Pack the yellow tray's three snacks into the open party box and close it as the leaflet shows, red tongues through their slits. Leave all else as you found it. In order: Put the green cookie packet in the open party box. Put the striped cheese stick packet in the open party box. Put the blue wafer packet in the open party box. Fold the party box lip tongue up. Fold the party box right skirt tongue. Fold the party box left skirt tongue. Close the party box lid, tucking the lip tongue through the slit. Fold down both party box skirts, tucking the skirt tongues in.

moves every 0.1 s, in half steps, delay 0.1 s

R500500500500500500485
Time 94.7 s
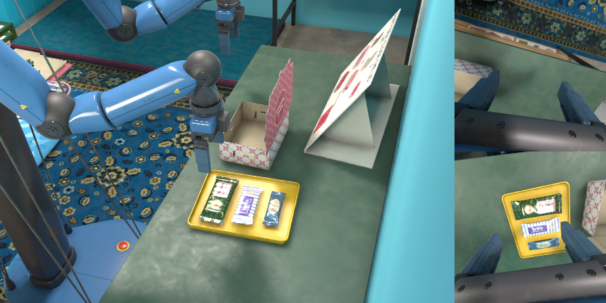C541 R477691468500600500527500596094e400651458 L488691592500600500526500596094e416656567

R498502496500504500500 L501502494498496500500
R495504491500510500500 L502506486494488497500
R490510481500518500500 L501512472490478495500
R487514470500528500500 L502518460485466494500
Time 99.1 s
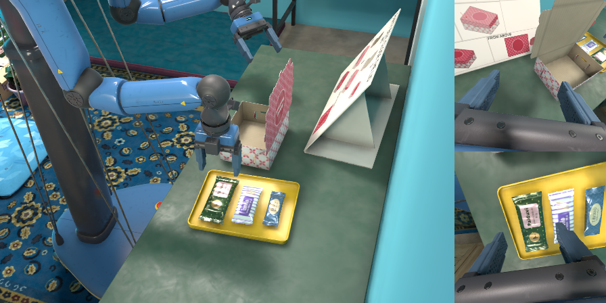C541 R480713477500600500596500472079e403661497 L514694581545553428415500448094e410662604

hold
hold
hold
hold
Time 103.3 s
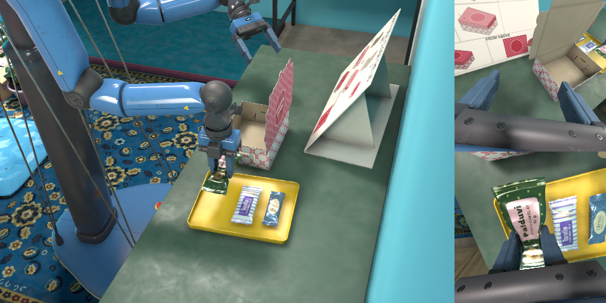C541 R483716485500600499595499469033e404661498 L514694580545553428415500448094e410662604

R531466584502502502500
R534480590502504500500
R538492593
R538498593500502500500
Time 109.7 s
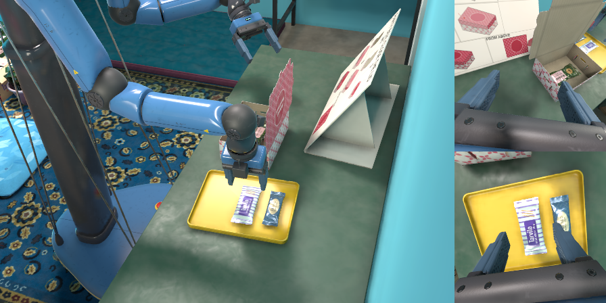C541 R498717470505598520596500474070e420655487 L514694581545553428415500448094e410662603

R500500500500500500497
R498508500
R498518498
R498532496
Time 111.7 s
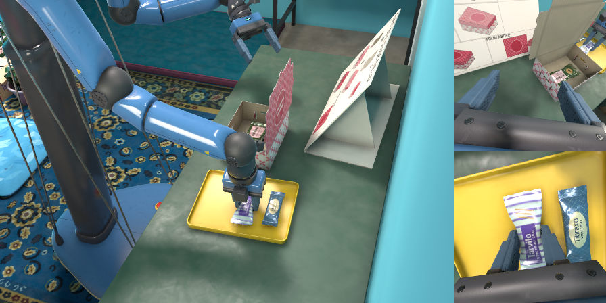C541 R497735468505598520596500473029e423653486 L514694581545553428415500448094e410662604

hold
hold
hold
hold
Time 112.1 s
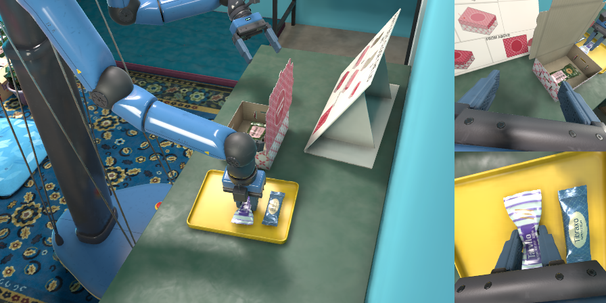C541 R497735468506598520596500473029e423653486 L514694581545553428415500448094e410662604

R498490502
R496480504
R491468507
R485458510
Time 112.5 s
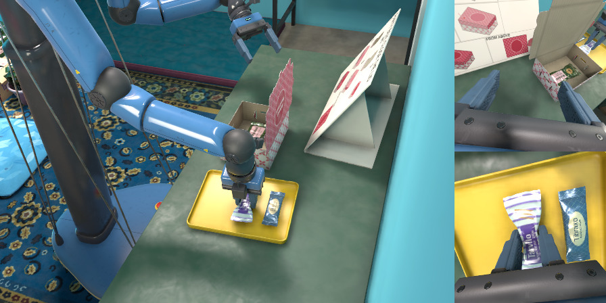C541 R496731469506598520596500473029e421655487 L514694580544553428415500448094e410662604

R474450519500502500500
R467444527
R464442538500504500500
R466444551
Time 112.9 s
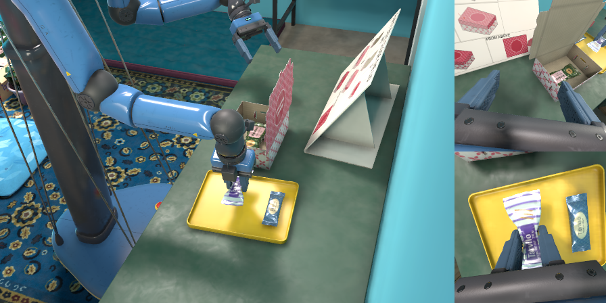C541 R490719475507598519596499471029e411659492 L514694580545553428415500448094e410662604

R475456564502504502500
R488468573502504502500
R503478583500504500500
R517486588500504500500
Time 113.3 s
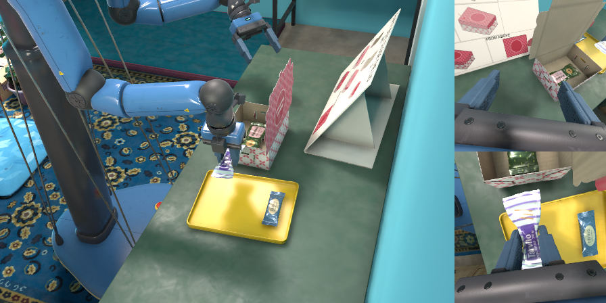C541 R487711491507598519595500468029e405660497 L514694581545553428415500448094e410662604

R528494594502504500500
R536498596
R538500595502502500500
R538502591
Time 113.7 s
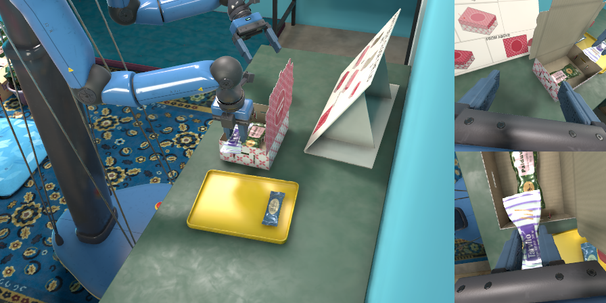C541 R494711511507598519594500466029e410659500 L514694581545553428415500448094e410662603

R536504580500502500500
R531502570
R524502557502502498500
R520502542
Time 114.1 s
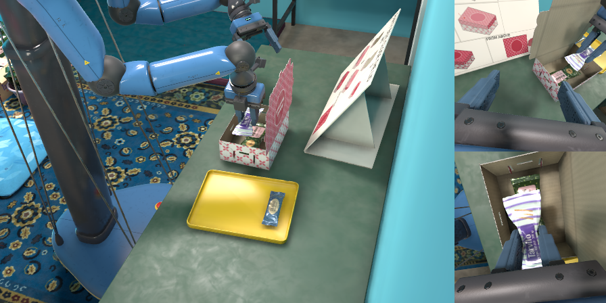C541 R501712527507598519594500465029e418657505 L514694581545553428415500448094e410662604

R513502530
R508502519
R505500509
hold
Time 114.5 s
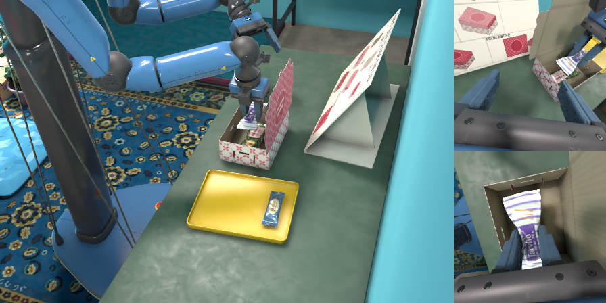C541 R503712532507598519593500464029e420656506 L514694581545553428415500448094e410662604

hold
hold
R500508500
R500518500
R500534500
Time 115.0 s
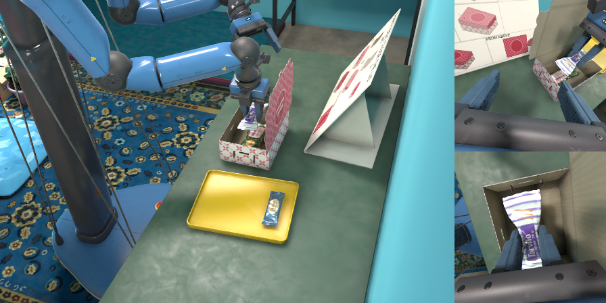C541 R503714532507598520593500464029e420656506 L514694581545553428415500448094e410662604

R500546500
R500554500
R500554500
R498546500
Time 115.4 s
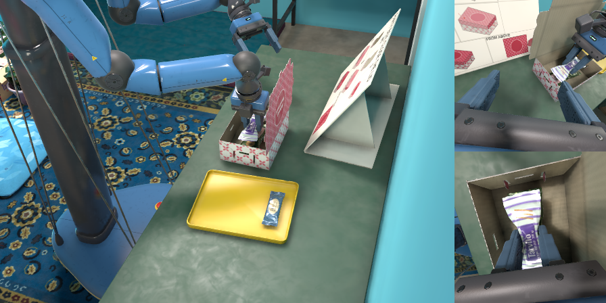C541 R503725532507598520593500465029e421655507 L514694581545553428415500448094e410662604

R500534500
R500520500
R500510500500498500530
hold
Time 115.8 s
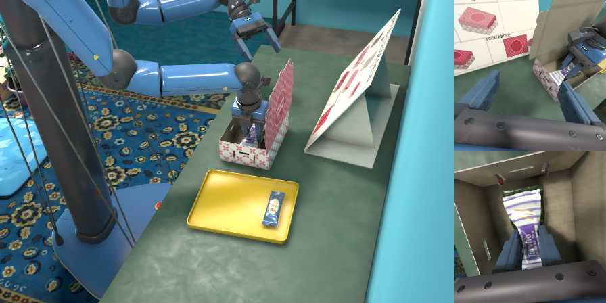C541 R503731532507598520594500465029e423655507 L514694581545553428415500448094e410662603

hold
hold
hold
hold
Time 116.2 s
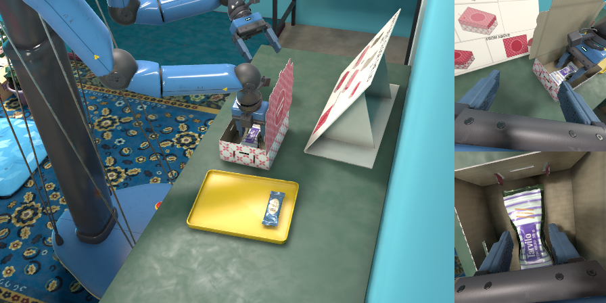C541 R503731532507598520594500465059e423655507 L514694581545553428415500448094e410662604

hold
hold
hold
hold
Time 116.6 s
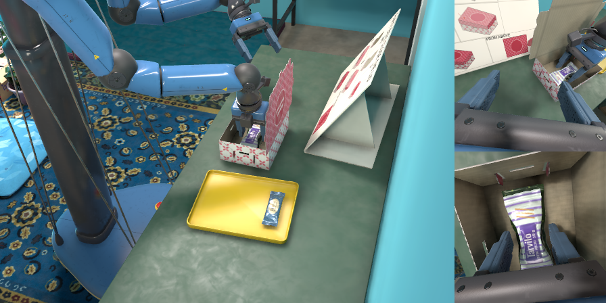C541 R503731532507598520594500465059e423655507 L514694581545553428415500448094e410662604

hold
R500490500
R498480500
R496466496
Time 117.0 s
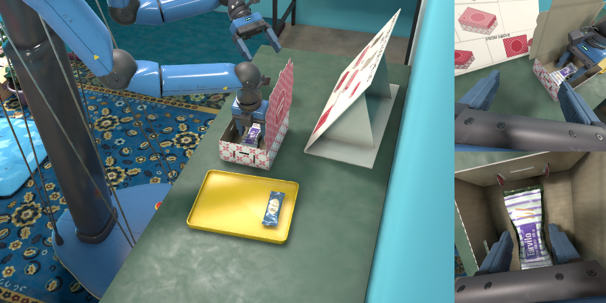C541 R503729532507598520594500465059e422655507 L514694581545553428415500448094e410662604

R495456489
R488450477
R482448464500500500497
R478450447
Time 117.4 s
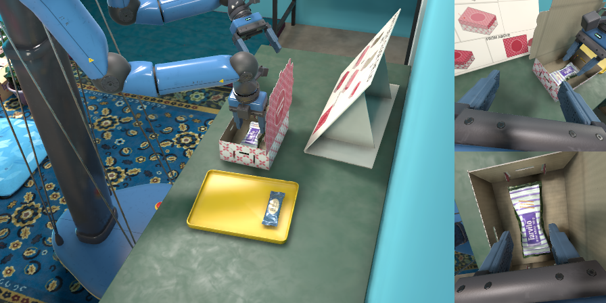C541 R501718527508598520594500465059e417657505 L514694581544553428415500448094e410662604

R471456432
R465468418500498502500
R460480407498496502500
R459492399
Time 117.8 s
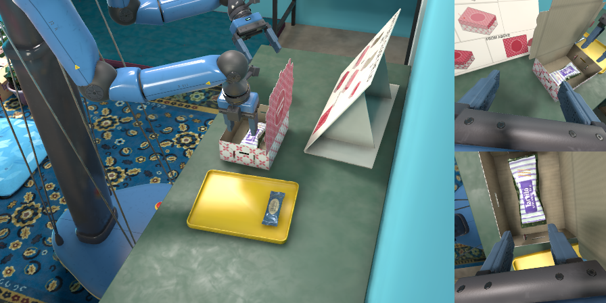C541 R493711510507598520594500467056e409659500 L514694581544553428415500448094e410662604

R461498397500498502500
R471502400500496500500
R486506406498496500500
R507508416498496502500
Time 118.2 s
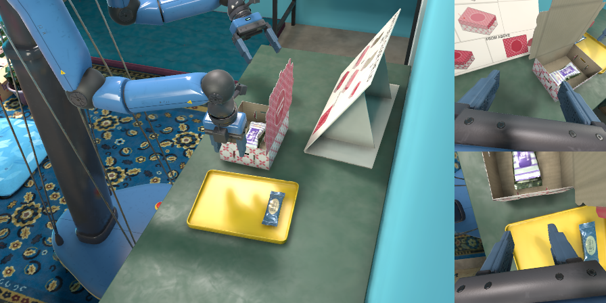C541 R487711489507598520595500469056e406660496 L514694581545553428415500448094e410662604

R528510425
R550512433500496500500
R567514443
R575514454498498500500
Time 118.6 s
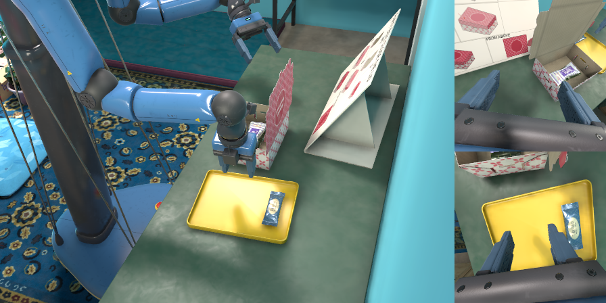C541 R497714474506598521596500471056e418656489 L514694581545553428415500448094e410662604

R574514464498498500500
R566512471498498500500
R553508478
R536504484500498498500
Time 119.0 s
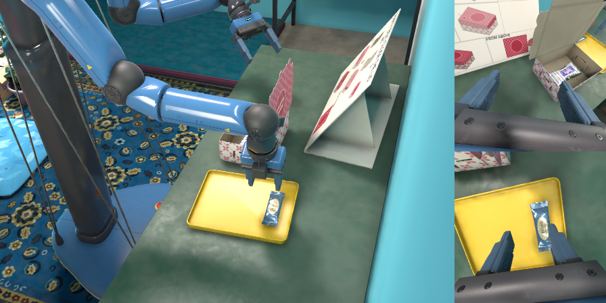C541 R511716467505598520596501473056e434647483 L514694580545553428415500448094e410662603

R523502490
R511502495
hold
hold
